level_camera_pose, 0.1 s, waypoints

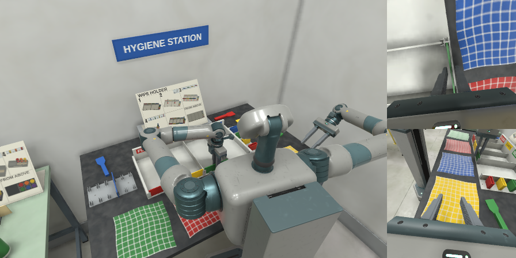R 623 860 964, -69 64 -34, -44 0 90, 54. L 97 952 908, 0 100 0, 45 0 -89, 24. Base. Camera 982, -2 60 80, 100 4 0
R656715491431564466456500590054 L524738477500600500545500411024 B500500500

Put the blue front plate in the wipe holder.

R656715491431564467457500590054 L523728477500600500544500410024 B501500500
